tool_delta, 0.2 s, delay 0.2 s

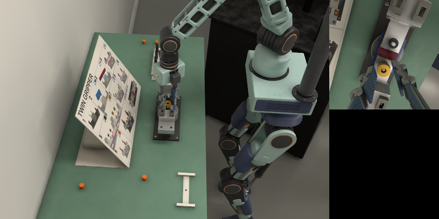R 27 1026 1010, 0 100 0, 85 0 53, 33. Base. Camera 1144, 1 73 69, 100 -1 0

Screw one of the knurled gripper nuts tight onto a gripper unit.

R500500499500500403500 B500500500
